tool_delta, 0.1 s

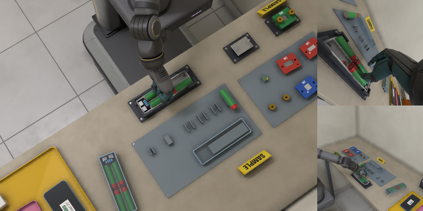R 5 1187 368, -18 96 -22, 57 -8 -82, 17, tips 12 19 105, 13 59 105, 5 36 62. Base. Camera 1230, 0 96 28, 100 0 0

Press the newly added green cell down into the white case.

R503500512500500500499t501501500i500499500m500500500 B500500500
